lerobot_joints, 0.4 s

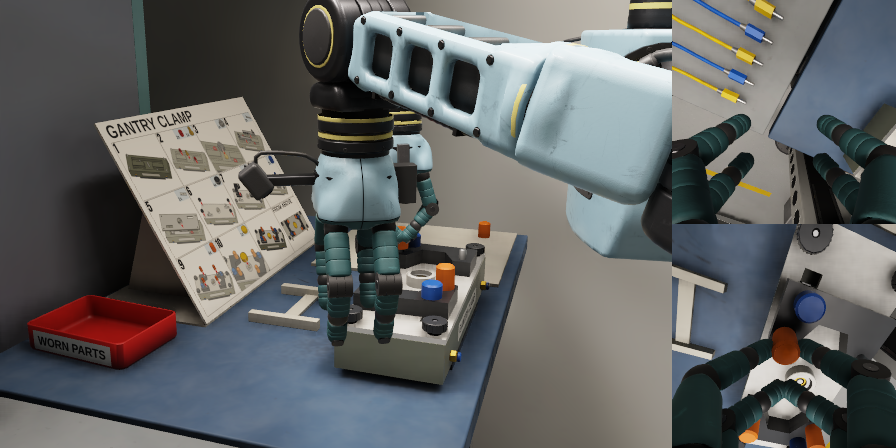R joints 96 34 -90 124 -81 86 76, 334 -47 112, -5 7 -100, -97 -23 3, 14, tips 19 -14 129, 19 17 130, -19 5 126, -19 -5 126. L joints 121 90 -106 135 -80 100 -25, 327 318 148, 0 0 -100, 34 -94 0, 52, tips 18 34 131, 19 -34 131, -19 -34 131, -19 34 131. Torso joints 681. Base. Camera 225 847 370, 21 -94 -26, -98 -22 0
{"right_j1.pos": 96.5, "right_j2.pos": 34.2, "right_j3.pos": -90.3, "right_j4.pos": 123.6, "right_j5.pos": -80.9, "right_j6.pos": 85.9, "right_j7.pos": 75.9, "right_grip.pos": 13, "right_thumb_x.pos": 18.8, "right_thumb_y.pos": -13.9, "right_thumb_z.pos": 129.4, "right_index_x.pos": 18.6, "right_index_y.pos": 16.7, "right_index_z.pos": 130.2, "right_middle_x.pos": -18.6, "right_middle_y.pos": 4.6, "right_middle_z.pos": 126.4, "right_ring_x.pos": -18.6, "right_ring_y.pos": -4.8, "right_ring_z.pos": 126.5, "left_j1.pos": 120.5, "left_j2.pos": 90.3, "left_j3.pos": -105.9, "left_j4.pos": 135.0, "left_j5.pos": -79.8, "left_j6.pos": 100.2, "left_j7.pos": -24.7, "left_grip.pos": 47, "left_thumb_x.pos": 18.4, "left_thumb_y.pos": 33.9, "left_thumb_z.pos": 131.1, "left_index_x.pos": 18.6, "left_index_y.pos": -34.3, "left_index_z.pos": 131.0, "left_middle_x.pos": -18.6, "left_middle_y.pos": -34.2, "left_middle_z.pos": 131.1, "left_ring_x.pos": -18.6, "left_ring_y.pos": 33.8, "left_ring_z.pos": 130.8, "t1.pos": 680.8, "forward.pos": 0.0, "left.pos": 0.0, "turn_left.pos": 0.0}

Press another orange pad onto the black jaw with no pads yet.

{"right_j1.pos": 95.4, "right_j2.pos": 34.1, "right_j3.pos": -91.4, "right_j4.pos": 123.7, "right_j5.pos": -82.6, "right_j6.pos": 84.9, "right_j7.pos": 76.0, "right_grip.pos": 0, "right_thumb_x.pos": 18.8, "right_thumb_y.pos": 14.8, "right_thumb_z.pos": 112.7, "right_index_x.pos": 18.6, "right_index_y.pos": -27.3, "right_index_z.pos": 96.2, "right_middle_x.pos": -18.6, "right_middle_y.pos": -26.1, "right_middle_z.pos": 101.4, "right_ring_x.pos": -18.6, "right_ring_y.pos": 26.1, "right_ring_z.pos": 101.5, "left_j1.pos": 120.5, "left_j2.pos": 90.3, "left_j3.pos": -105.9, "left_j4.pos": 134.9, "left_j5.pos": -79.8, "left_j6.pos": 100.2, "left_j7.pos": -24.7, "left_grip.pos": 47, "left_thumb_x.pos": 18.4, "left_thumb_y.pos": 34.1, "left_thumb_z.pos": 131.1, "left_index_x.pos": 18.6, "left_index_y.pos": -34.1, "left_index_z.pos": 131.0, "left_middle_x.pos": -18.6, "left_middle_y.pos": -34.1, "left_middle_z.pos": 131.0, "left_ring_x.pos": -18.6, "left_ring_y.pos": 34.8, "left_ring_z.pos": 130.8, "t1.pos": 680.8, "forward.pos": 0.1, "left.pos": 0.0, "turn_left.pos": 0.0}
